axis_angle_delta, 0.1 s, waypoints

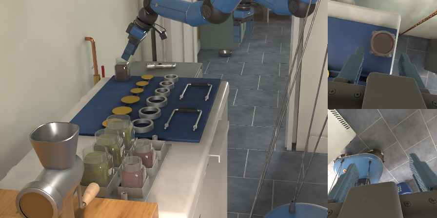R 506 -352 85, 0 0 -100, 0 -100 0, 94. L 720 158 114, 45 21 -87, 42 -91 0, 64. Base. Camera -558 1521 677, 58 -71 -40, -79 -62 -5

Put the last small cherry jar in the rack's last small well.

right position: 0.0 0.0 0.0
left position: 1.1 0.5 -2.0; rotation: 0.29 -0.05 -0.96 0.2
base: 0.0 0.0 0.0
